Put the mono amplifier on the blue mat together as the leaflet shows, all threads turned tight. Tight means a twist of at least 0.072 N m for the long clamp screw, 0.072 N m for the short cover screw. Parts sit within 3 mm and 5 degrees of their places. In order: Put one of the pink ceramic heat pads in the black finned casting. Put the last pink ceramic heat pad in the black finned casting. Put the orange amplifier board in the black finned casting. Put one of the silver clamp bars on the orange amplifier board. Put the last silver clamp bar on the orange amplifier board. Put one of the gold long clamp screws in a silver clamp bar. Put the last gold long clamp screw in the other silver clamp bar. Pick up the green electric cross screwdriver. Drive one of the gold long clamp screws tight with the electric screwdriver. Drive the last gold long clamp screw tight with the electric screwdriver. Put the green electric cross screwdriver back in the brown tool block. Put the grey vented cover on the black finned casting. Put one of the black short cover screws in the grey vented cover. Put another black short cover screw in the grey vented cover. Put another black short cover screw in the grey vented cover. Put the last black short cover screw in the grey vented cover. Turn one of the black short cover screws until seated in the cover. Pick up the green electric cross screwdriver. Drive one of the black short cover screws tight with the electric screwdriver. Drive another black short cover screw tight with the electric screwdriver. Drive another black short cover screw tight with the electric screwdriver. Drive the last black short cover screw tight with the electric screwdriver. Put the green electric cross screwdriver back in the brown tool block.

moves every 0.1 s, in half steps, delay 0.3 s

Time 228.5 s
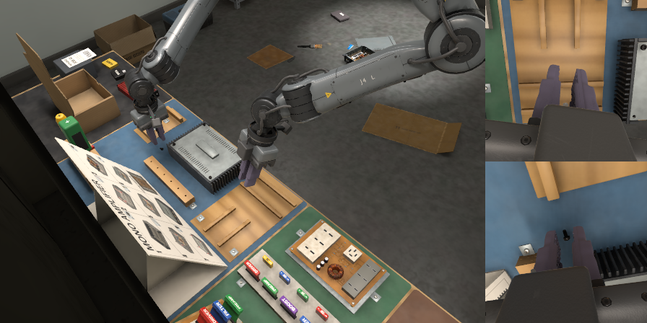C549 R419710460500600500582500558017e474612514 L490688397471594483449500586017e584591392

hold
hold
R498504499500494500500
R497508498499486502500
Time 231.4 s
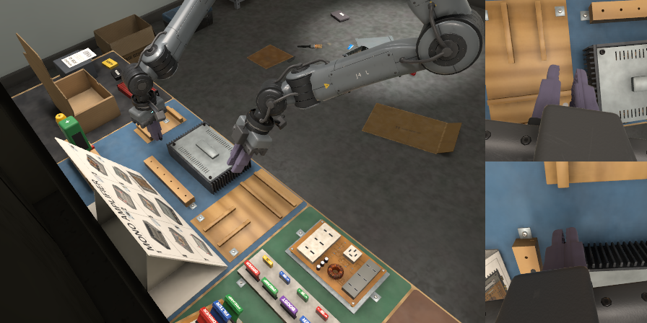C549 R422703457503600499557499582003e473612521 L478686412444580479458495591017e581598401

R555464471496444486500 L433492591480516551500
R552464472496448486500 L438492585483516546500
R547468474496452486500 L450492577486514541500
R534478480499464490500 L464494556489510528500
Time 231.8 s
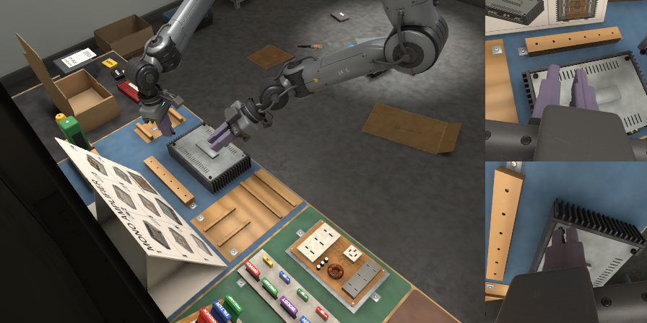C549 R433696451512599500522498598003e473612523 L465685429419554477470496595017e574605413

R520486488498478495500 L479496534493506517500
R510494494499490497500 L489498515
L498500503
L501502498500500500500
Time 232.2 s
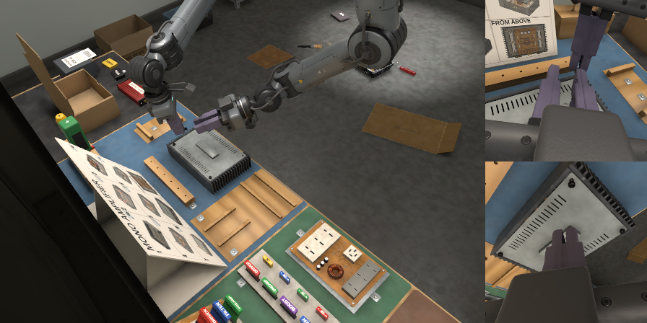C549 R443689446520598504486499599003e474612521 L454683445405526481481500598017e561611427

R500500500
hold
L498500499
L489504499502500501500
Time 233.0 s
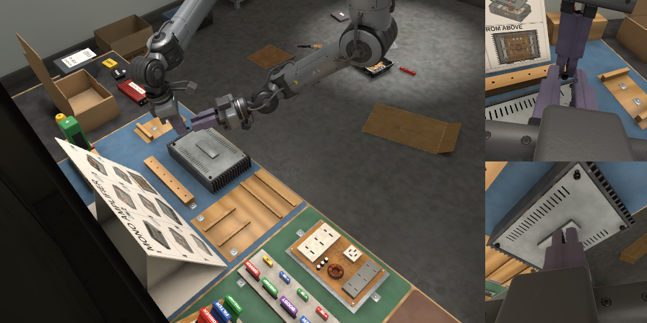C549 R444688446521598504482500598003e474612520 L450684447404522482482499598017e558612430

hold
hold
L500500500500500500493
hold
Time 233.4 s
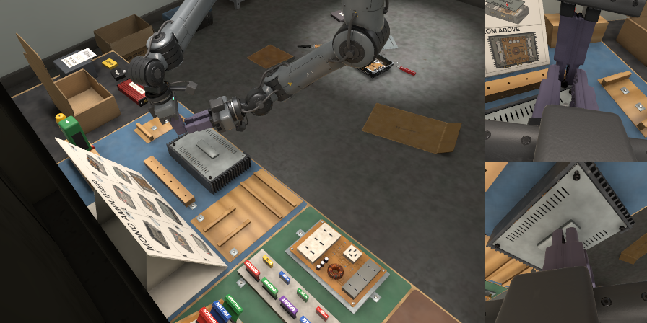C549 R444688446521598504482500598003e474612520 L447685446404522482482499598017e555612430

L500500500500500500493
hold
L500500500500500500496
hold
hold
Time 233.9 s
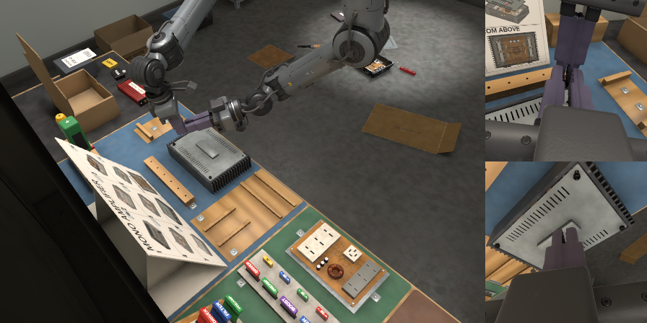C549 R444688446521598504482500598003e474612520 L447685446404522482482499598009e555612430

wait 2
L500500500500500500497
L500500500500500500497
L500500500500500500497
L500500500500500500497
L500500500500500500497
L500500500500500500497
R500500500500500500514 L500500500500500500497
L500500500500500500497
L500500500500500500497
L500500500500500500497
L500500500500500500497
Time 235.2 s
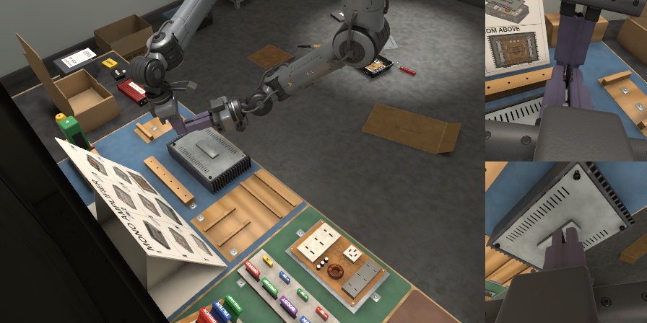C549 R444688446521598504482500598003e474612520 L447685446404522482482499598008e555612430

L500500500500500500497
L500500500500500500497
L500500500500500500497
L500500500500500500497
L500500500500500500497
L500500500500500500497
R500498500 L502500501500500500497
R494488499 L512498502500500500497
R486474497 L526496503501500498497
R481448496 L540506495503498483500
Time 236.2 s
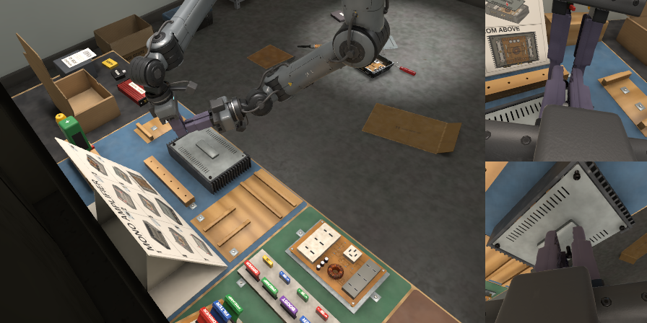C549 R444688446521598504482500598017e474612520 L448685446404522482482499598008e555612430

R478428494496496502540 L549516486508498465500e549488454
R463438493492476507540 L555526483512496454500e552482444
R449458492490454510540 L557532480512496447500
R437470490487444515540 L557532480514496443500
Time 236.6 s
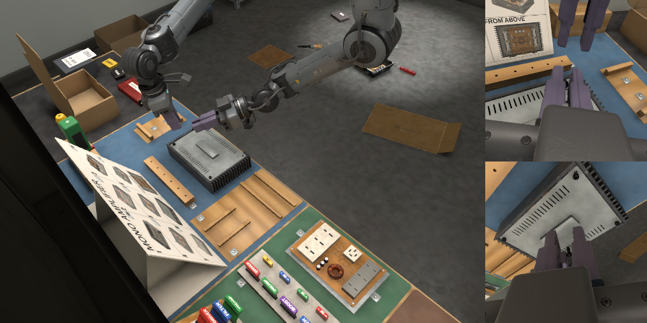C549 R441680445521598504482500598017e474612520 L454685446407531482481499598008e560611428

R433476488485440519538 L558530478514496443500
R432478487486440520500 L561530477512496442500
R432478487490440522500 L561530477512496442500
R432476487493440521500 L559528481513494445500
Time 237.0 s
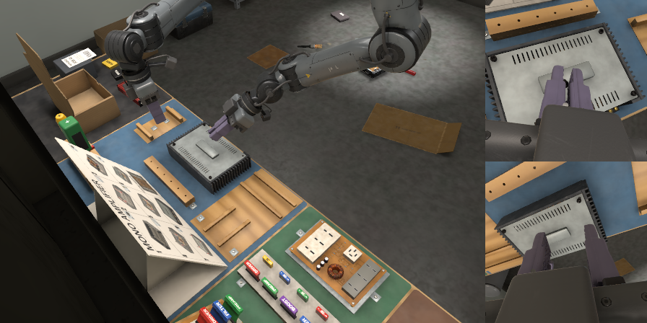C549 R429670443511599500449506586047e470613521 L467692441427567484477498597008e571607418

R433476488494442519500 L554524482511494451500
R433478488497442517500 L537520487508498465500
R435478489502442513500 L520516493504500481500
R435478489504442509500 L508510498502498492500
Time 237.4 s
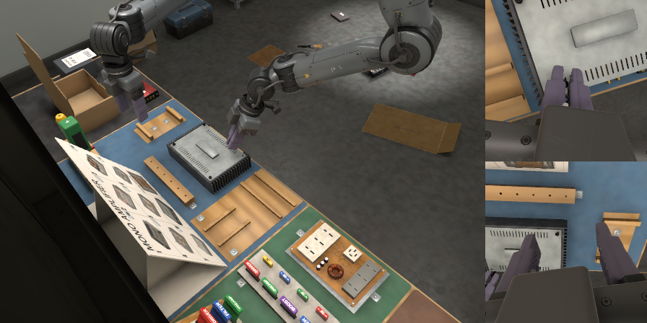C549 R414665440496600494415500553064e461614521 L480698437461592490473499596008e574605413

R437478490508440507500
R439478491511440501500
R440476489512442500500
R440476489511440497500
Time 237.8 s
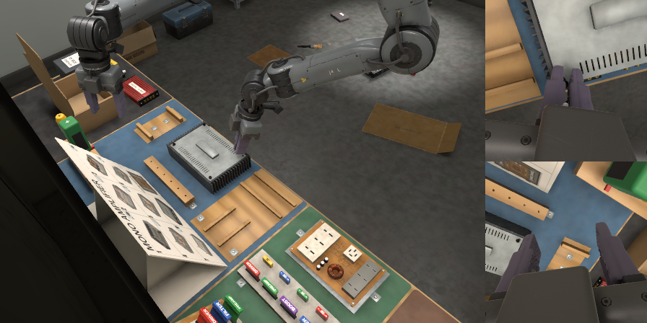C549 R398660437490599493401491505064e453613513 L484701436473596492472500596008e574605413

R440478492510440494500
R440478492509440492500
R443482491507442492500
R451500493505454496500
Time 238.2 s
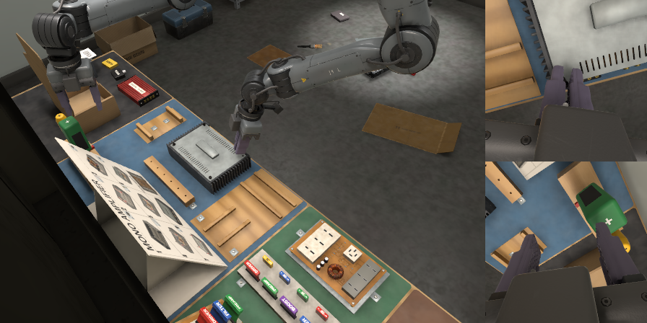C549 R386655435494600497407494465064e448611502 L484701435473596492472500596008e574605413

R464524494501466498500
R480534498500482500500
R496530500
R502518501
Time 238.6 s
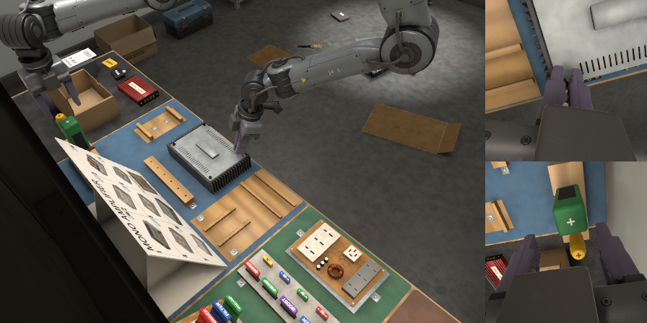C549 R374654433500600500427500431064e437605491 L484701435473596492472500596008e574605413

hold
L500500500
hold
hold
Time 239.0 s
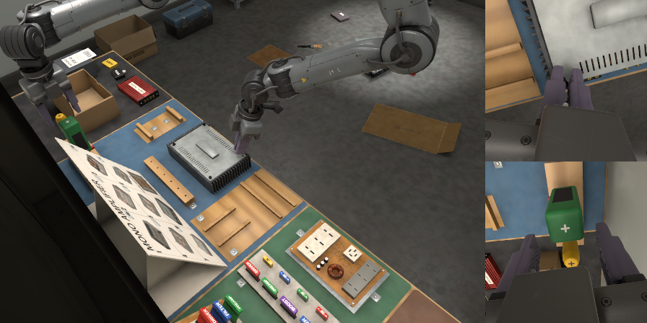C549 R373659433500600500431500428064e432605494 L484701435473596492472500596008e574605413

L502504501500500496500
L502508501500500491500
L500510500500500491500e487506499
L501510498500500491500
L501510498
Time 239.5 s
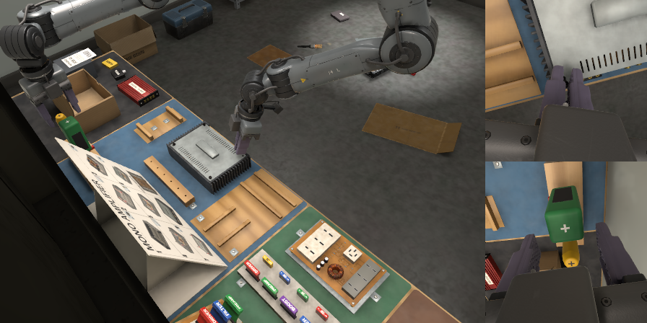C549 R373659433500600500431500428064e432605494 L485702436476597492472501596008e573606414

L500510500
L500512500
L500510500
L500506500
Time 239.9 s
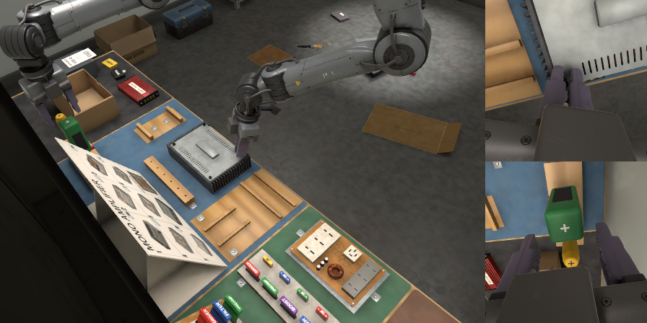C549 R373659433500600500431500428064e432605494 L485704435480598493472501596008e571607414

hold
hold
L500502500500500500509
hold
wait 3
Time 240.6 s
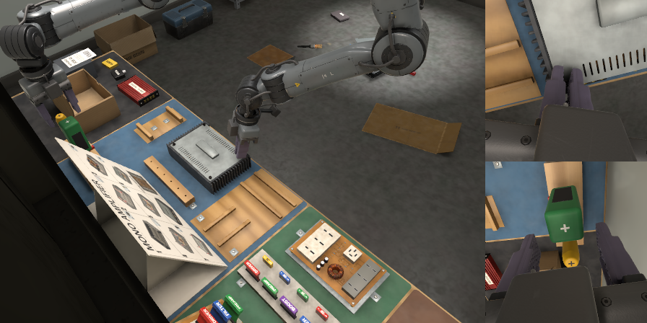C549 R373659433500600500431500428064e432605494 L485705435480598493472502596008e570607414

hold
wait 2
R500486500 L503490495
R503474502500500500492 L504478484500498500500
R525474509500506500500 L507468451500490504500
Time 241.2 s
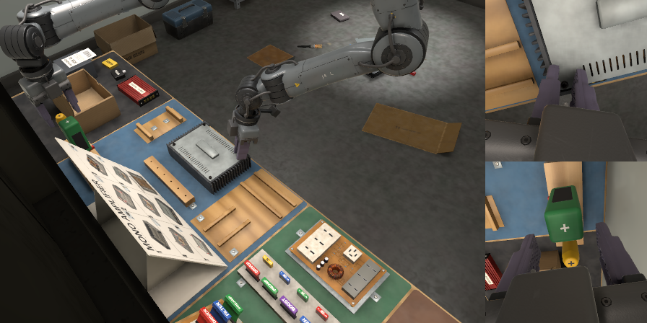C549 R373659433500600500431500428064e432605494 L484705435480598493472502596017e570607414

R552486522500512500500 L511464419498484508500
R576516532500518500500e575522522 L518462400497482510500
R588540540501522498492e576526545 L515460392496480511500
R592550545501524498500e574526565 L512460394496480511500
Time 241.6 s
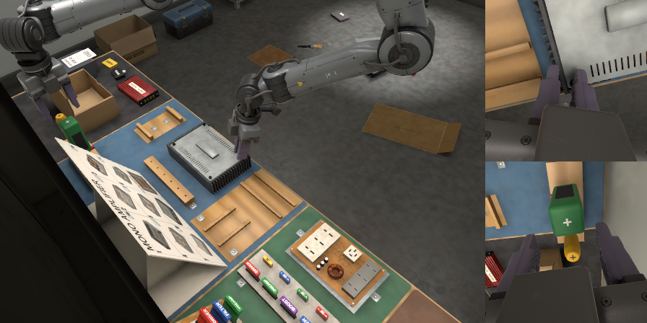C549 R376654435499600500428499430064e441607493 L485700428478597491467501594017e576604411

R594552544500524500492e566520574 L511464407497484510500
R594552541500524500500e555516582 L509474431498488508500
R591554538500526500492 L506484457498492503500
R589562530500530500500 L501494482499496502500
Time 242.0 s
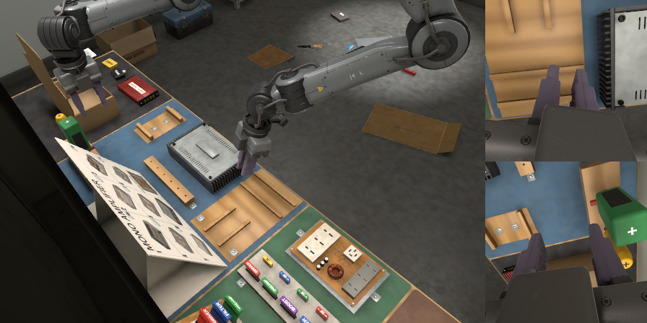C549 R393661442500600500419500441049e453611502 L489692407473595486455501589017e584598407

R584572518499534497492
R578580505499540497500 L500500500
R572586495500542500497
R560584491500538500500
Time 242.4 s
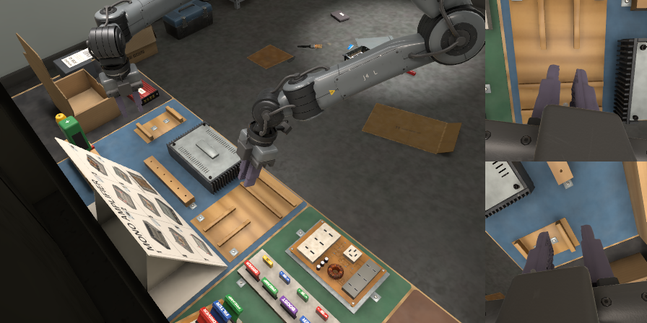C549 R416676451499600500407499462027e460613526 L490688397470594483449500586017e587595404

R547578490498532499500
R526558494498520499500
R506536497
R498518499
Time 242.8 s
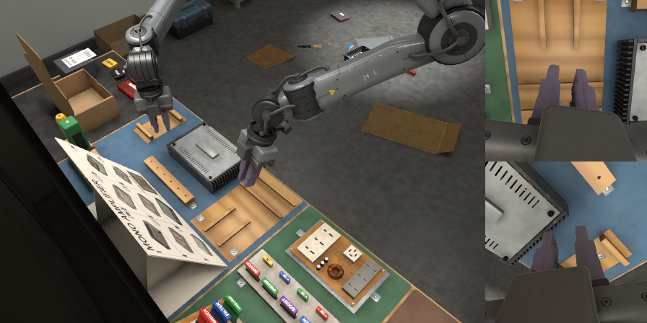C549 R430692450500600501401500488022e453613532 L490688397470594483449500586017e587595404

hold
hold
hold
R500506500
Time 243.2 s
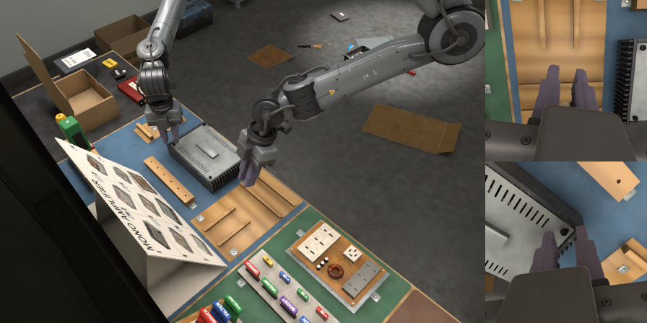C549 R433701450500600500400500497022e451613531 L490688397470594482449500586017e587595404

R500514500502500501500
R500518500
R500516500
R500510500
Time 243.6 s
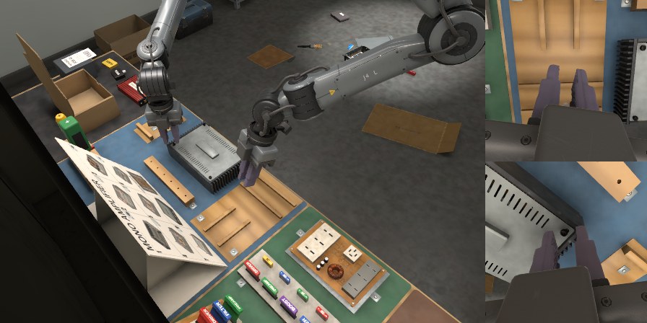C549 R433702450500600500400500497022e451613531 L490688397470594482449500586017e587595404

hold
hold
R500498500500500500494
hold
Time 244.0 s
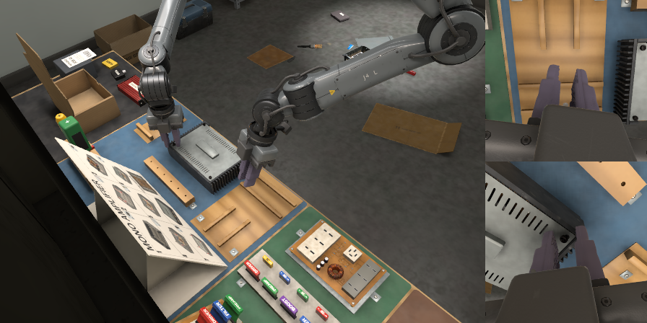C549 R433705450500600501400500497022e449613529 L490688397470594482449500586017e587595404

hold
hold
hold
R500500500500500500494
hold
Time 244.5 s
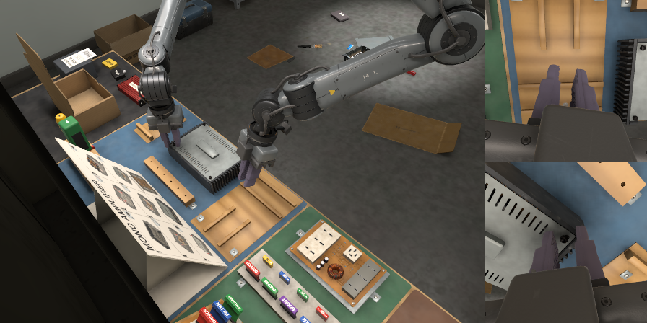C549 R433705450500600501400500497021e449613529 L490688397470594482449500586017e587595404

R497502501500500500497
hold
R497504501499500502497
hold
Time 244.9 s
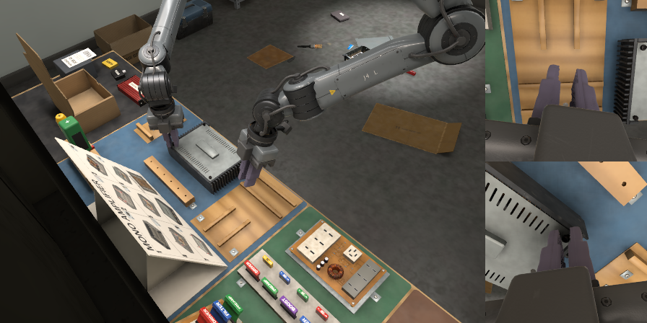C549 R433705450500600501400500497011e449613529 L490688397471594483449500586017e587595404

hold
hold
hold
hold
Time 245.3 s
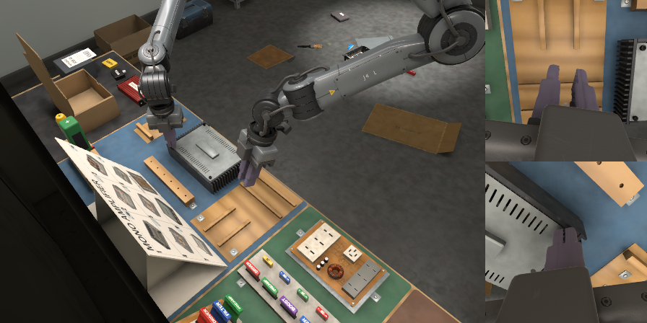C549 R433704449499600500400499497000e449613530 L490688397470594482449500586017e587595404

L502500501
hold
hold
R502508504501500498500
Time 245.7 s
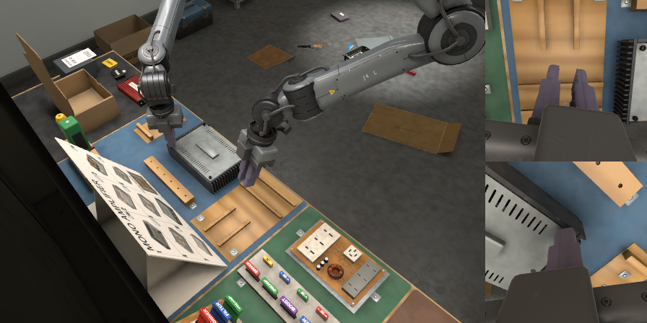C549 R433704449499600500400499497000e449613530 L490688397470594482449500586017e587595404

hold
hold
R503502502
R503498502
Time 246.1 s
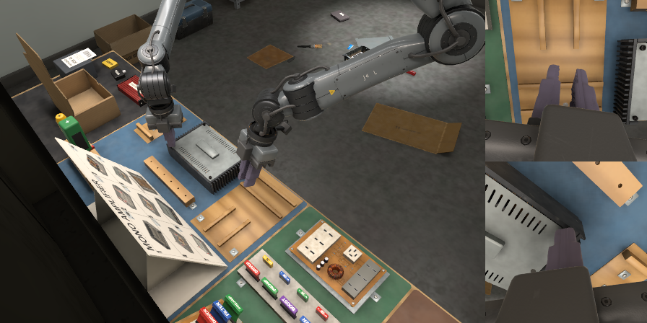C549 R433704449500600500400500497000e449613529 L490688397470594482449500586017e587595404

R502492501
R500488500
R500488500
R502492501500500500522
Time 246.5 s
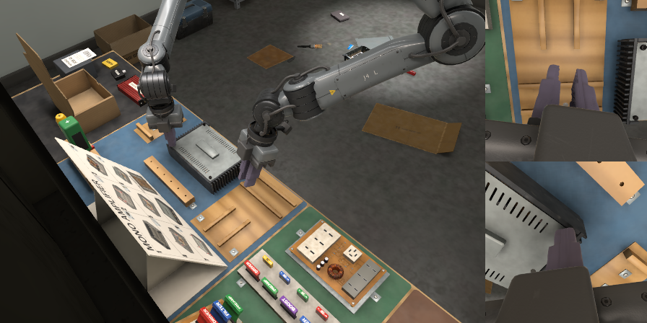C549 R433704450500600500400500497000e450613530 L490688397471594482449500586017e587595404

hold
hold
hold
hold
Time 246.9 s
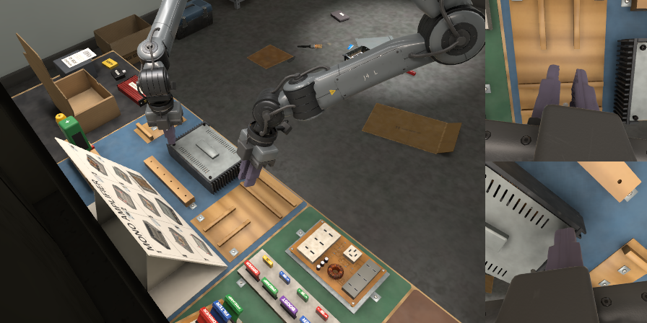C549 R433702450500600500400500497000e450613531 L490688397470594483449500586017e587595404

hold
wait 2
R500494500499504502494
R501490498498512503500
R501494498494526506500
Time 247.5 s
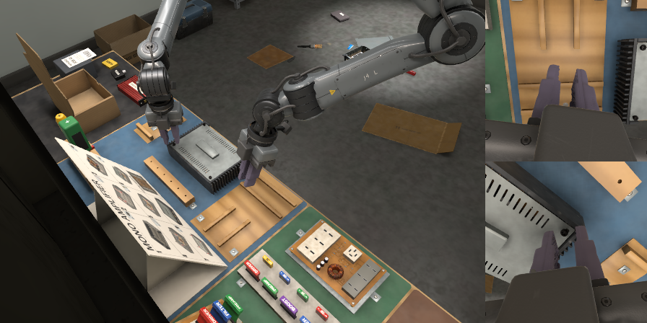C549 R433702450500600500400500497022e450613531 L490688397470594482449500586017e587595404

R501498498491542508500
R500500500488550509500
R501500498487554511500
R499500497486556513500
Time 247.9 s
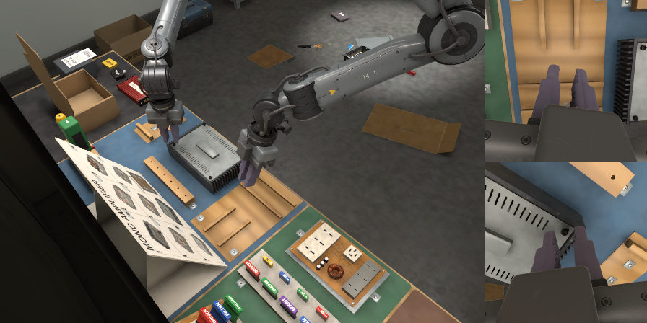C549 R433700449496600497401497512016e451613532 L490688397470594482449500586017e587595404

R500500500486556513500
R500500500489556512500
R500500500489556512500
R500500500488554514500
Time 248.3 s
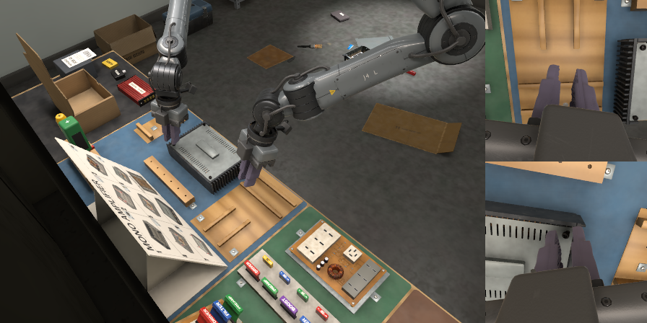C549 R433700449485599491415492552016e451612537 L490688397470594483449500586017e587595404

R499500502488554514500
R500500500486556513500
R502500501487556511500
R501500503489552512500
